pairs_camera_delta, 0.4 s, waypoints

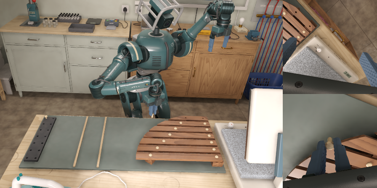R 62 103 1365, -6 83 55, 83 -26 49, 15. L 416 -256 1343, -5 84 54, 81 -29 52, 110. Base. Camera 952, 5 -83 -55

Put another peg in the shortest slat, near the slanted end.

R: position x=+161 y=-2 z=+46 rotation rx=+1.6 ry=-23.3 rz=-16.2 grip=-15 | L: position x=+0 y=+0 z=+0 rotation rx=+0.0 ry=+0.0 rz=+0.0 | base forward=+0 left=+0 turn_left=+0.0
